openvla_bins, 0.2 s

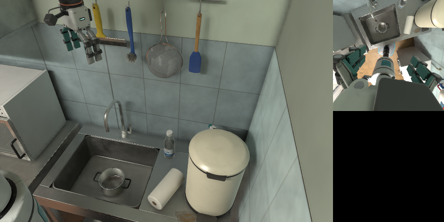R -274 -186 796, 0 76 65, 72 45 -53, 120. Camera 1130, 0 -76 -65

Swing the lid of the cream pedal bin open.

128 128 128 128 128 128 255
